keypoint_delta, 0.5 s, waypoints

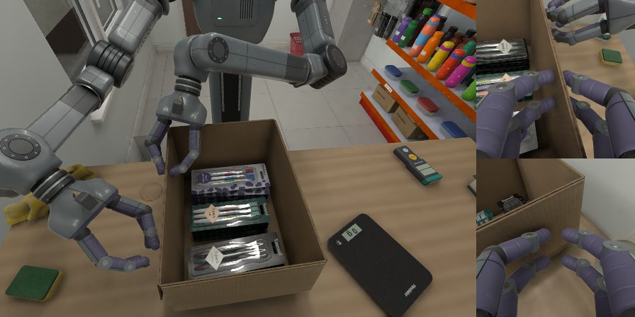R -172 471 154, 69 64 -34, -44 0 -90, 15, tips 23 -16 175, 22 18 176, -22 18 176, -22 -18 176. L -150 449 339, -21 69 -69, -97 -19 11, 5, tips 22 15 174, 22 -9 174, -22 -8 173, -22 21 178. Camera 657, 2 77 64, 100 -2 0

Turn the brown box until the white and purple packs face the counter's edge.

R456465514530501562468501436t500458500i500524500m500524500r500476500 L500448515484500506506504501t500508501i500490501m500490501r500507500
